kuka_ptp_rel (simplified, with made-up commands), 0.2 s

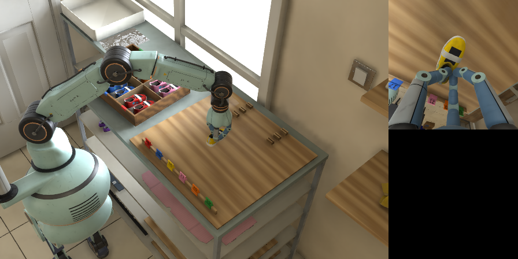R joints 129 54 61 9 73 42, -424 -507 917, 1 0 -100, -100 -9 -1, 1, tips 0 -11 146, 6 4 146, -6 3 146. Torso joints 165. Base. Camera -1265 308 2144, 54 -45 -71, -63 -77 1

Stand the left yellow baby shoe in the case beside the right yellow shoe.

PTP_REL {A1 0.05, A2 -0.28, A3 -0.07, A4 -0.02, A5 0.34, A6 0.01}
GRIP(0.0)
